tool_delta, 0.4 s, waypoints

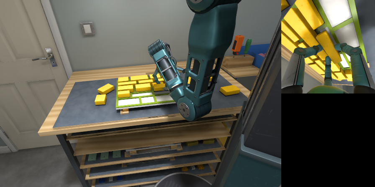R 100 424 719, -6 97 24, -81 9 -58, 37, tips 0 -25 152, 25 15 153, -23 13 152. Base. Camera 1404, -3 55 83, 100 5 0

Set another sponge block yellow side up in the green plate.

R503499510499503499485t500504499i487496495m506497498 B500500500
